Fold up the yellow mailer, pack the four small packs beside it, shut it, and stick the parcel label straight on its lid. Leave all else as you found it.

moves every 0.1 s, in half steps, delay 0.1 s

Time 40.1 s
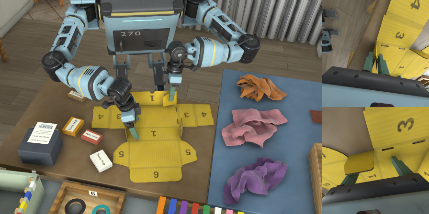C545 R480758480524597501493500600090e401710519 L514751518492596475509476403009e594706550

L489502500
L494500497500500500508
L500492497
L508486497499500501515
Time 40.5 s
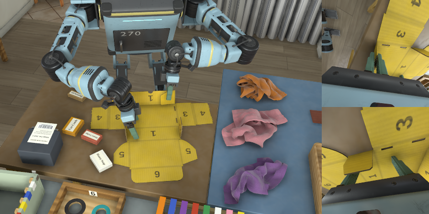C545 R480758480524597501493500600090e401710519 L512751519492596475509476403012e592707549

L516482498
L516478498500500500507
L516470501
L517464505501500501507
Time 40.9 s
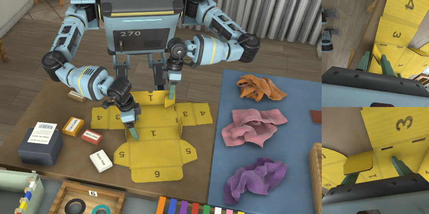C545 R480758480524597501493500600090e401710519 L514747518491596474509475404034e594704550

L521462504501496501500
L525464500501490501500
L534474488506470503500
L546486475510450507500e519486515
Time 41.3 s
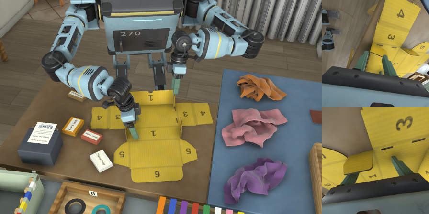C545 R480758480524597501493500600090e401710519 L519739519491596475512476404041e598700552

L552492469511440508500
L555496466513436510500
L555498466513434510500
L553500468511434508500
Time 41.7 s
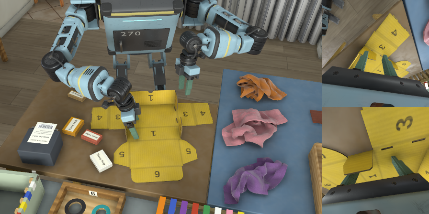C545 R480758480524597501493500600090e401710519 L530736513495598480553486416041e602699556

L548504471510438507500
L545512474511442508507
L541520478509446508500
L536526482507450507511e510506513
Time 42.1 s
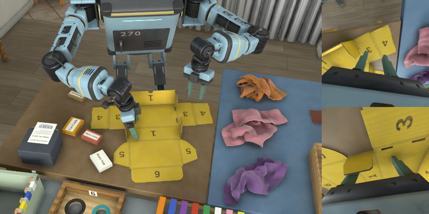C545 R480758480524597501493500600090e401710519 L541737507496599487586497450043e604700559

L532528484509452506500e509506511
L532530484509454506506e507508510
L531534485507454507500
L529532487507456507500
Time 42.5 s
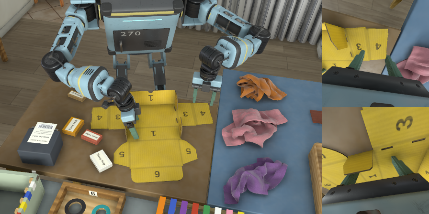C545 R480758480524597501493500600090e401710519 L548743503495600492599504485060e606702561

L518518490504474504500
L506506497501492501500
hold
hold
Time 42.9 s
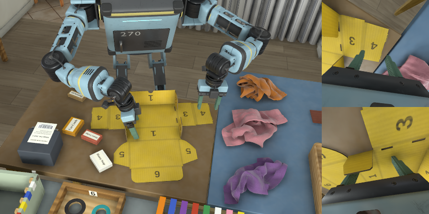C545 R480758480524597501493500600090e401710519 L552747502493600494600507507060e607704563

L494528503500498500500
L489554506500496500500
L492554506
L494538500500498500500
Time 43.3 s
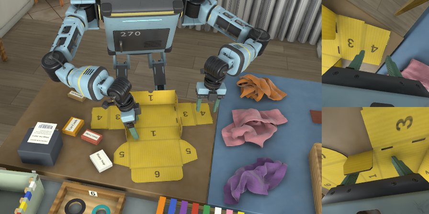C545 R480758480524597501493500600090e401710519 L551753503493600494599507508060e606706563

L487520499
L480506498
L480506498
L484502499
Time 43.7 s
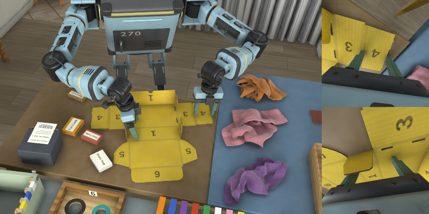C545 R480758480524597501493500600090e401710519 L549757503495600494599506509062e605709562

L484490499
L484474499
L479454496
L470446493499502507495
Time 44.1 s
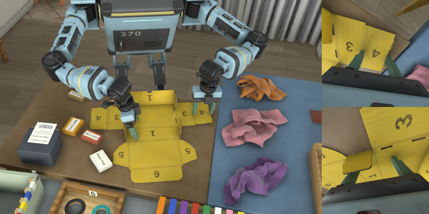C545 R479758480523597501493500600090e401710519 L548755503495600494599505510062e605708561

L459448494499502510500e488476480
L450456494499500510484e484482479
L445468494499500510500
L443484493500502511492
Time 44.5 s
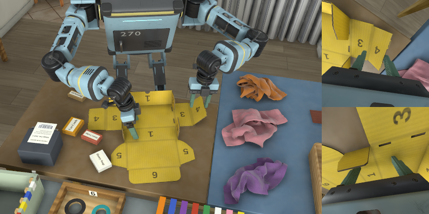C545 R479758480523597501494500600090e401710519 L542744502491599494599509509044e602703558

L457498495
R504506501 L476506496
R503486503503504500500 L500492494
R503462503503510500479 L510474487504500499500
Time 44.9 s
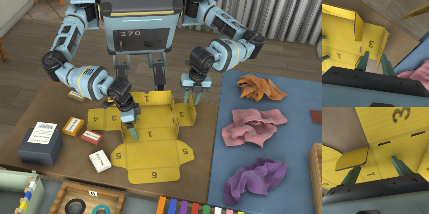C545 R479758480524597501494500600090e401710519 L533740501488599494599513509036e598703554

R500446500504528504500 L489468465514500494500
R497448500509546508463 L459478444524502490500
R496456499510552510500e511466491 L448488436527502487500e395452427
R496460499510552510481 L449490440525502488500e393444438
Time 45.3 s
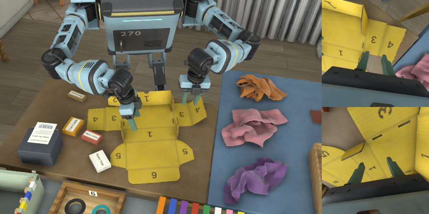C545 R480748480521598500514497599057e402706518 L531735494492600504599508509036e589699545

R494464497510552510500 L467488460517502491500e419458460
R493468496510556510500 L486494483
R489478492509556511500
R486488489509554511500
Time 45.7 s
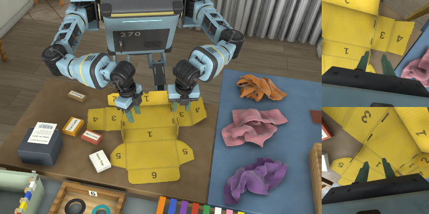C545 R478741479513599500553493584038e405700516 L523734485498598518600500509036e572691536

R483498486510554510500
R481498485510554510500
R481498485509554511500
R481498485509554511500e513488498
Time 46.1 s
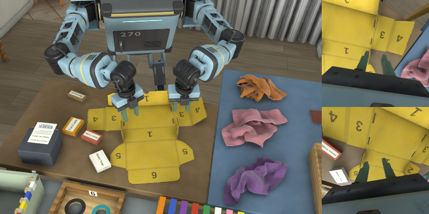C545 R475739476506600503583494555038e407698515 L523734485498598517600500509036e572691536

R481500485510554510500e513488498
R481500485509552508500
R484502490506538508500
R493498496501518504500
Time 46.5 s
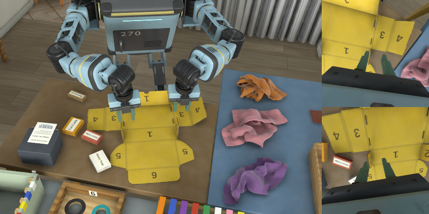C545 R470738473500600508599498516038e410696515 L523734485498598517600500509036e572690536

R500500500
hold
hold
hold
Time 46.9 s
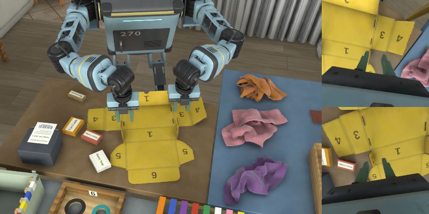C545 R470738473499600509600500509038e411696515 L523734485498598517600500509036e572690536

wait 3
R484526496500498500495 L499500501
R472552492500496500486 L497500500
R477558495 L496502499
R493546502501498499476 L496502499
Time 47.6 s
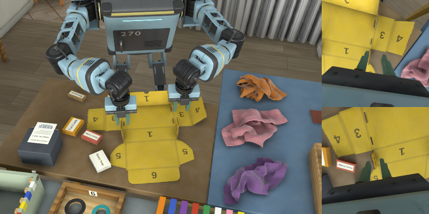C545 R466744472499600509599500510024e408699516 L523734485498598517600500509036e572690536

R503524503 L497502500500498500500
L497502500
R503502500 L496502501
R506502500497502500500 L494502500
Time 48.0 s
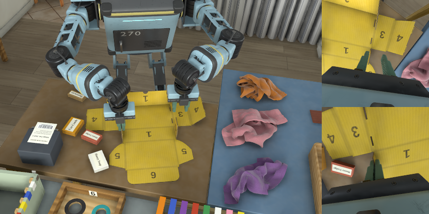C545 R466750472499600509599500511002e407702516 L522734485498598517600500510036e571690536

R504500504484502499500 L496502499
R502496510469500498500 L499502499
R499496513462500496500e442500511 L497502500
R497498514460500495500 L496502499
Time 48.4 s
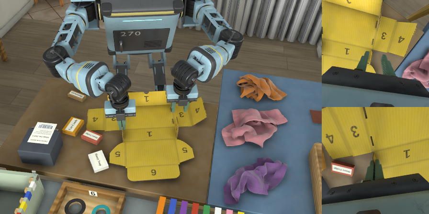C545 R466749473500600497599500511002e403703517 L522734485498598517600500510036e571691536

R497498514462500496500 L496502499500498500500
R497500514462500496500
R499502513462500496500 L497502500
R499502513462500496500 L497502500
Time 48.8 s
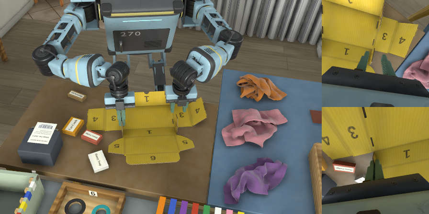C545 R466748476503596472599500510002e392704520 L521735485498598517599500510036e570691535

R499504513466500498500 L496502499
R499506510470500496500 L497506500500500500494
R499506510474500498500 L497522503
R499506510477500498500e487506507 L499538507500500500490
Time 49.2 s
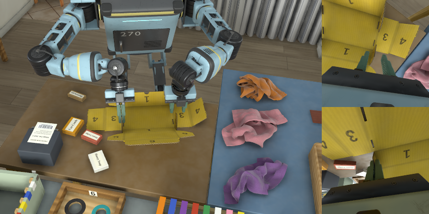C545 R466747479506583445599500511002e387706522 L520735485498598517599500510034e570691535

R500506506487500499500 L500546508
L500544506500500500476
L499528504
L494508500
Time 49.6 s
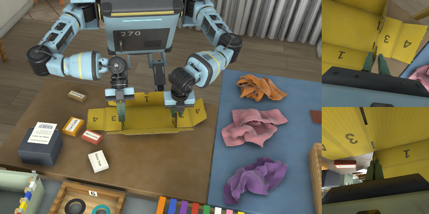C545 R466748480507577436599500511002e385707523 L520744487498598517599500510010e571696536

L499504499
R497506500500502500522 L499504499
L499504499
hold
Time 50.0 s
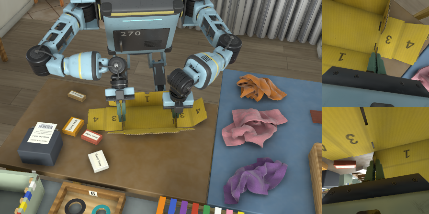C545 R466748480507577436599499511012e385707523 L519745487498598517600500510002e571697536

L499504499
R500494503501500501510 L500504500496498501500
R495468520504500501500 L497506506482498499500
R491444541509496503510 L497510511467500496500
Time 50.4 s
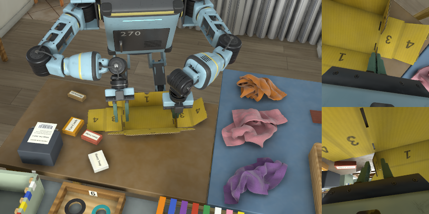C545 R466748480507577437599500511034e385707523 L519745487498599517599500510002e571697536

R491446547512480511500 L499512516462500496500
R494466544514462520516 L499512516462500496500
R499486538517444525500 L499514516463500498500
R502496535520430531519e485466505 L499514516463500498500e537504519
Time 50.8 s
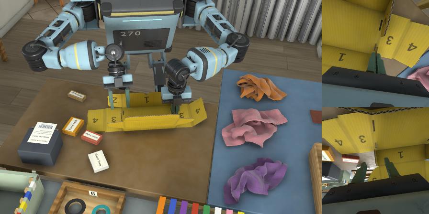C545 R464738489509582444597506525058e382701523 L518746490501600490599500510002e580698540

R502500535520424534500e492466500 L499516516463500498500e530504518
R501502534519424532519e503472497 L499518513465500496500
R502502532519424532500 L500516511467500496500
R502502532520424534519 L500516508472500498500
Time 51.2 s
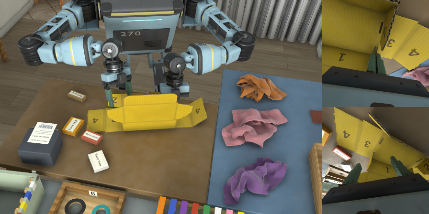C545 R464737497513593465565519574091e380694523 L518749493504592462599500510002e587699544

R503502534520424534500 L499514507476500499500
R502502532518428531500 L499514507479500499500
R500502520512456520500
hold
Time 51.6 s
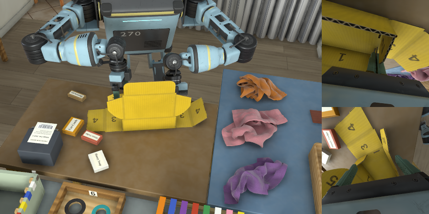C545 R465738505504599484510515598110e386691521 L518751494506582444599500510002e589702546

R500500500500498500500
L499506501500500500500
hold
L500504500
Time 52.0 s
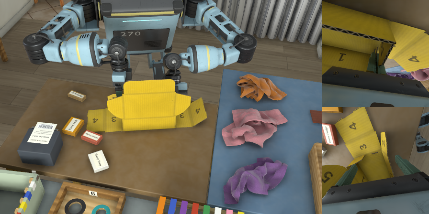C545 R464738506502599486503513599110e387690520 L518751495506582443599500510002e589703546

R500504497
R503522494
R504536487
R504524476e504504499
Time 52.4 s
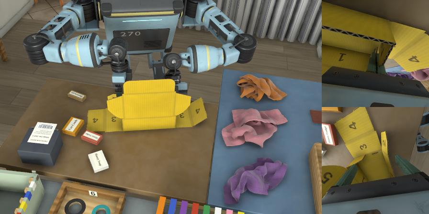C545 R465740505502599486503513599110e387691520 L518751495506581442599500510002e589703546

R504504467
R504498473
R503508483
R503518491
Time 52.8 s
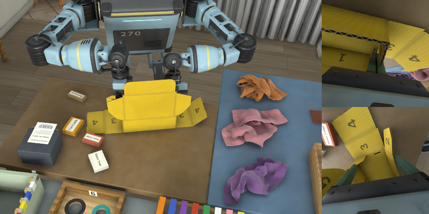C545 R465743500502599487503513599110e389692520 L518751495506581442599500511002e589703546

R501524496 L499504501501500501522
R501518493
R500512492501500501485 L499498501
R498510493 L500464503
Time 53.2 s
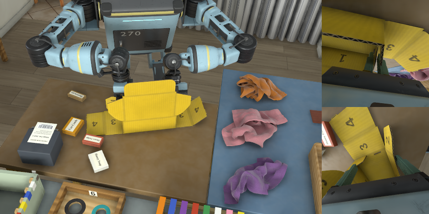C545 R466745498502599485503515599110e389694520 L518751495506582443599500511019e589703546

L503428506501500501495e507456498
L517420508503500503500
L534432508507502507489
L564456503514502514500
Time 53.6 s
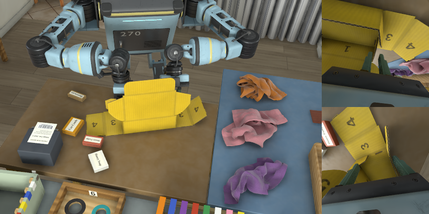C545 R466745497502599485503515599096e389693519 L519739496505582443599501511019e592696547

L588474501520500519494
L593492501520500519500e571494574
L586502500514502517500e558498570
L578512500512502514500e548506563
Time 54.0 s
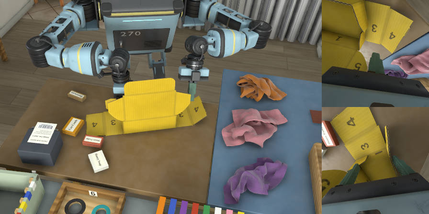C545 R466745497501599484503515599096e389693519 L534733497495588453599511511000e606693561

L571524502510502513500e538510556
L568528502509502511500e534510555
L564526500506502511500e525506546
L541516501504500507500
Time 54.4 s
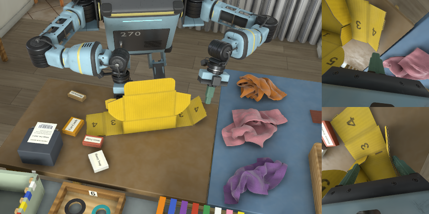C545 R466745497501599484503516599096e389694519 L552737498484591462597522510000e615695574

hold
hold
hold
hold
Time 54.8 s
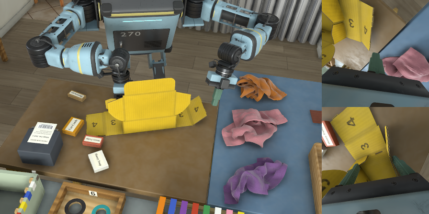C545 R466745497502599484503515599096e389694519 L558739498481591464596525511000e617695578

hold
R499508501
R499508499506500500496
hold
hold
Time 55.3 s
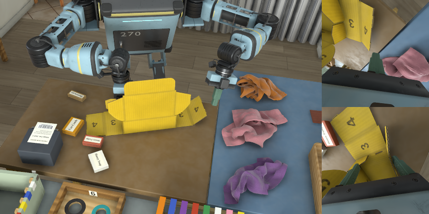C545 R466745496502599485503515599092e389694519 L557739498481591464596524511000e617695578

hold
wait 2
L456494491498496493500
L413488483495492485500
L395484479497492480500
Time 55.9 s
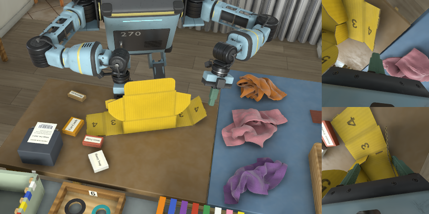C545 R466745496501599485503515599092e389694519 L551738497485591462597521512000e616695574

L398484479497492480500
L401492479497492480500e412484407
L406504479498494482500e409486418
L425518480500498486500e423496439
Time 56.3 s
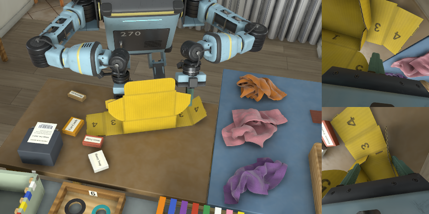C545 R466745496502599485503515599092e389694519 L529735492501592460598506518000e599693553

L447530485501500490500
L474534492
R499508501 L493532496
R499498501 L501520499
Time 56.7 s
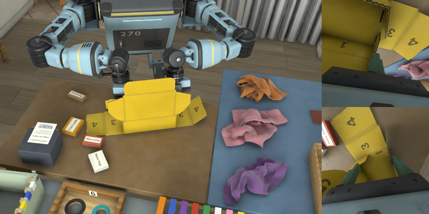C545 R466745496502599485503515599092e389693519 L519741490507591460598500518000e586694543

R499488501503498500500 L500516500500500500500
R496486496503492500500
R494492494501486501519
R496498496500488500500
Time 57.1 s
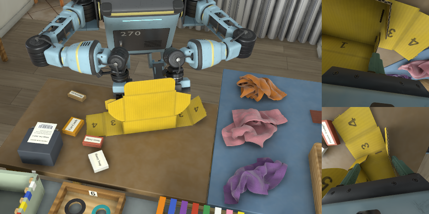C545 R465743496502599487499513599093e389693520 L519741490507591459598500519000e586695543

hold
hold
R500502497
R500508497
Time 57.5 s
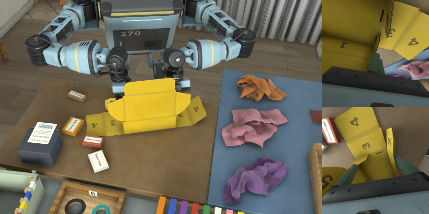C545 R465743496503599486495514599110e388693520 L519741490507591459598500519000e586695543

R500516497
R501518499
R501516499
hold
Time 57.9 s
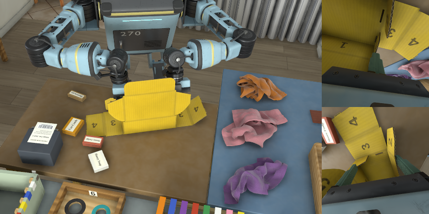C545 R465745496503599486495514599110e388694520 L519741490508591459598500519000e586695543

R500512500
hold
hold
R500510494
R500510492506500500492 L501512501
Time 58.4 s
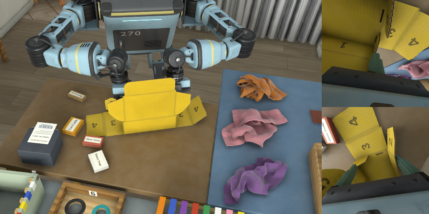C545 R465745496503599484496516599110e388694520 L519741490508591459598500519000e586695543

L504494513507500501500
L508474530513500507500
L510474562526502517500
L510494590539502523500e544504532
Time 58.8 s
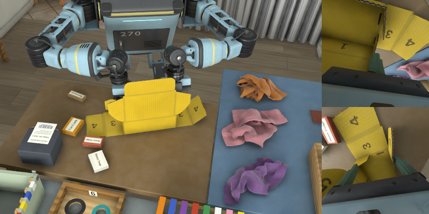C545 R465745495503599485496515599102e388694520 L520739493506593463598502519000e588694544

L510516590540502525500e544516535
L507532573533502521500e534526530
L502558541520502511500e517538519
L496572507e502536507
